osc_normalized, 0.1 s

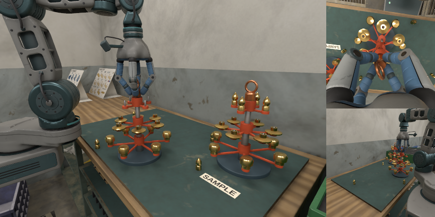R 382 -235 245, 0 0 -100, 62 79 0, 20, tips 0 -20 157, 19 0 157, 0 19 157, -20 0 157. Base. Camera 87 -739 339, 61 75 -26, 78 -63 -1

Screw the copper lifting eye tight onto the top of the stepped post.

[0.000, 0.000, 0.000, -0.001, -0.002, -0.329, 0.94, 0.000, 0.006, -0.006, -0.007, 0.000, -0.010, 0.000, -0.009, -0.010, 0.009, 0.000, -0.009, 0.000, 0.000, 0.000]
